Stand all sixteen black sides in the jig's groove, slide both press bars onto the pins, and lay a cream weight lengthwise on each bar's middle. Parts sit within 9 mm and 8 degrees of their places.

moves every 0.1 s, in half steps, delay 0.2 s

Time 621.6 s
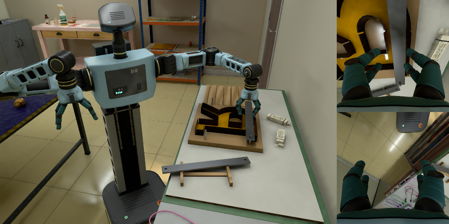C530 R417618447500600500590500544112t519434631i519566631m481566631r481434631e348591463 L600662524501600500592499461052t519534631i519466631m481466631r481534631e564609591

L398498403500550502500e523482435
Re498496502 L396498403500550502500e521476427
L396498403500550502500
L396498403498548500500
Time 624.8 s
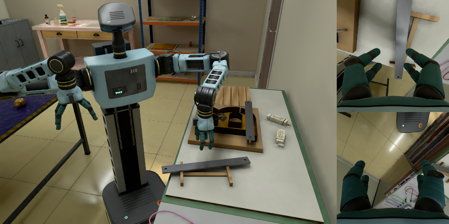C530 R417618447500600500590500544112t519434631i519566631m481566631r481434631e348591463 L539662463500600500513500401052t519534631i519466631m481466631r481534631e564599536

L511558474
L511570470
L509580474
L507580480
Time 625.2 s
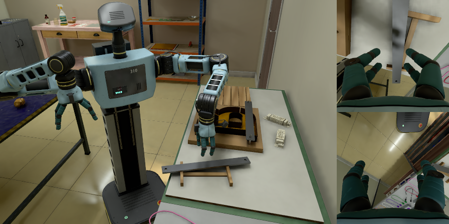C530 R417618447500600500590500544112t519434631i519566631m481566631r481434631e348591463 L541670459500600500513500401052t519534631i519466631m481466631r481534631e563602532

L504570490
L502556498t500495499i500505500m500505500r500495500
L502540502t500495499
L500528502t500495500i500505500
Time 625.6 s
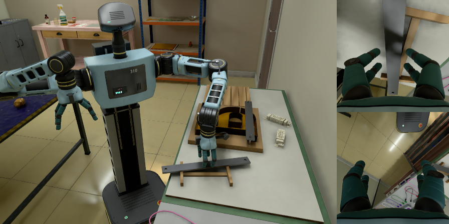C530 R417618447500600500590500544112t519434631i519566631m481566631r481434631e348591463 L542682457500600500513500401050t519533631i519467631m481467631r481533631e561607528

Lt500496500i500505500m500505500r500495500
L500506502t500496500i500505500m500505500r500495500
Lt500495500i500505500r500495500e498494496
Lt500501500i500505500m500504500r500501500
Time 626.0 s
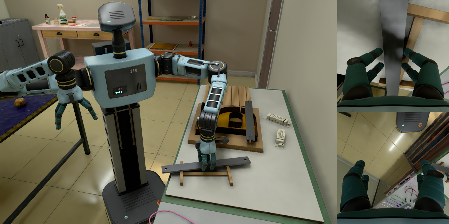C530 R417618447500600500590500544112t519434631i519566631m481566631r481434631e348591463 L542686457500600500513500401039t519528631i519473631m481473631r481528631e561609528

Lt500495499i500509498m500509498r500491498
Lt500482494i500527490m500526490r500472490
Lt500471488i500540479m500540479r500457478
L500494502t500469486i500543475m500542476r500455474
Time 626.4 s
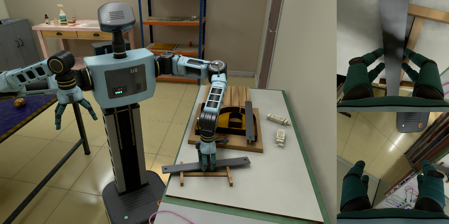C530 R417618447500600500590500544112t519434631i519566631m481566631r481434631e348591463 L542686457500600500513500401035t519527631i519476631m481476631r481527631e561608528

L500486502
L500474502t500471487m500542475r500456475
L500458502i500543474
L498438502
